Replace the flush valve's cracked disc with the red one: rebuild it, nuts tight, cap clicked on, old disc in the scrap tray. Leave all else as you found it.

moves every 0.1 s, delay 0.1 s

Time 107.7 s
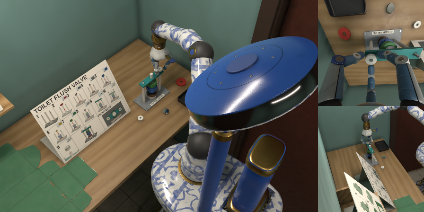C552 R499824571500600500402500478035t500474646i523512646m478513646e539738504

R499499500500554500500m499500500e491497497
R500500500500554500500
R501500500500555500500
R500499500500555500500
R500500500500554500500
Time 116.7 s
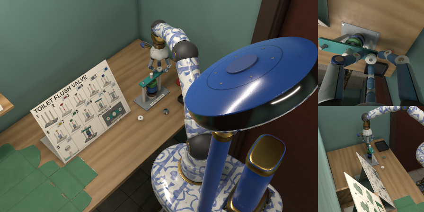C552 R499824571500600500589500546038t500473647i523513647m477514647e523733498

R500500500500554500500
R500500500501554500500
R500500500501554499500
R500500500500555499500
R500501500500555500500e491502498
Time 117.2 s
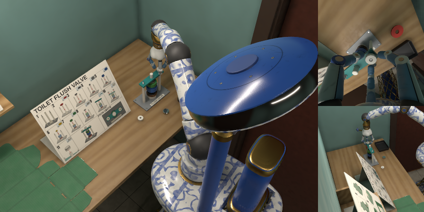C552 R499824571500600500587500450038t500473647i523513647m477514647e517733496

R500501500500551500500
R500500500500532500500
R499500500500512500500
hold
hold
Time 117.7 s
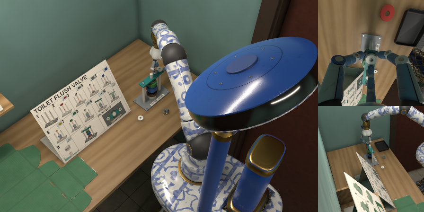C552 R498824571500600500544500410038t500473647i523513647m477514647e513733496

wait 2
R501500499500499500500t500505500i495497500m505497500
R501500499500498500500
R500500500500497500500t500505500i495497500m505497500
R499499501500497500500t500501499i498499499m502499499
R500499500500497500500t500505498i493496497m507496497
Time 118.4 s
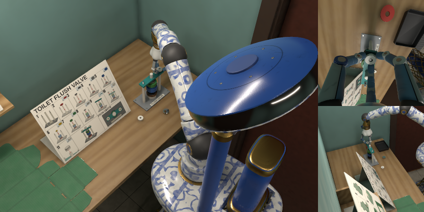C552 R499824571500600500547500412028t500478647i519511647m481511647e513733496

R500500500500494500500t500510496i487492494m513492494
R500500500500476500500t500512496i485491493m514492493
R500500500500457500500m514493493
R500500500500448500500t500511495i486491492m515492492
R500500500500446500500t500512494i484490491m517491491
